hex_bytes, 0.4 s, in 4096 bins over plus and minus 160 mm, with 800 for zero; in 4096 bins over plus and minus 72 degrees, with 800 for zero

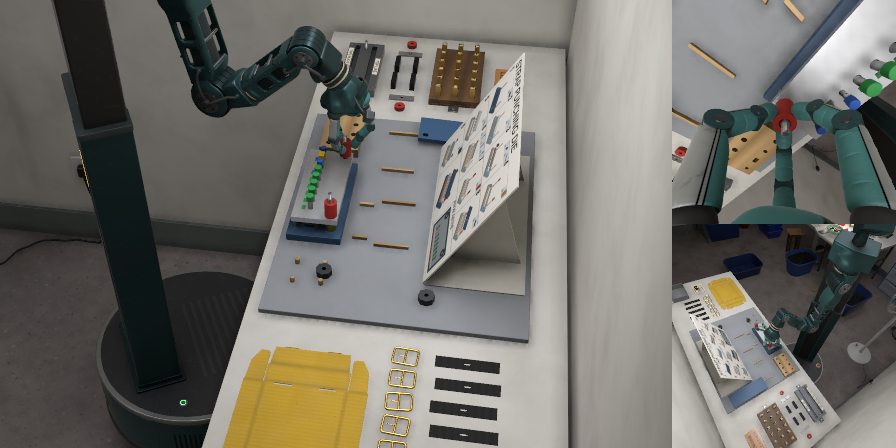R 1 1253 1608, 1 100 -1, -100 1 -1, 19, tips 0 -17 151, 15 9 152, -16 9 151. Base. Camera 1358, -1 68 73, 100 2 0

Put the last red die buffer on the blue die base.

8057FB853800800800F6580077A83B8B386685A74D85A859800800800
